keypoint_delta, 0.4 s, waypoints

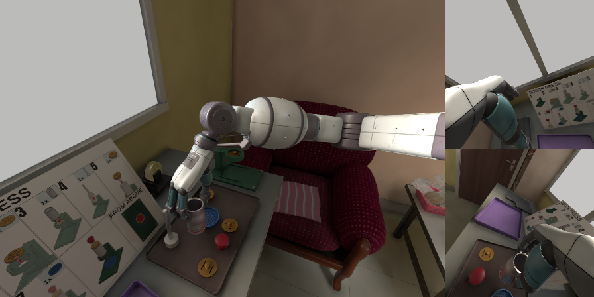R -83 441 403, -1 100 0, -70 0 -72, 44, tips 21 26 153, 34 90 155, 9 90 155. L -277 80 94, 0 100 0, 99 0 -14, 119, tips 22 14 152, 30 -130 154, 6 -130 154. Camera 584, -1 53 85, 100 1 0

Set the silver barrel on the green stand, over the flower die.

R540465598472499500531500498t502524495i498488498m500488497 L500500500
